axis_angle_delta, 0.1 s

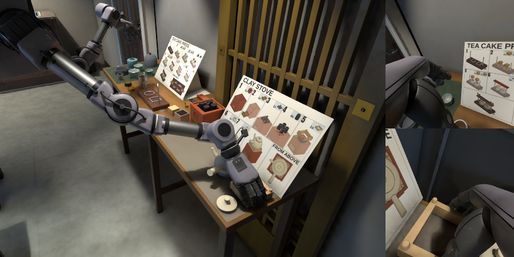R 425 -810 27, 23 -12 -97, -30 -95 5, 96, tips 15 -13 123, 25 99 125, 5 99 125, -16 100 122, -37 90 109. L 645 210 295, 30 -24 -92, -82 -56 -12, 96, tips 15 12 123, 26 -105 124, 5 -106 125, -16 -106 122, -40 -102 103. Base. Camera -120 -1111 646, 57 62 -54, 73 -68 0

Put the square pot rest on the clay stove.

right position: 0.2 0.2 4.1; rotation: -0.95 -0.22 0.24 0.4; gripper: 8.3; thumb: 0.1 2.8 0.5; index: -0.1 -1.4 0.2; middle: 0.0 -1.0 0.0; ring: 0.0 -0.4 0.1; little: -0.1 0.2 -0.1
left position: 0.0 0.0 0.0
base: 0.0 0.0 0.0
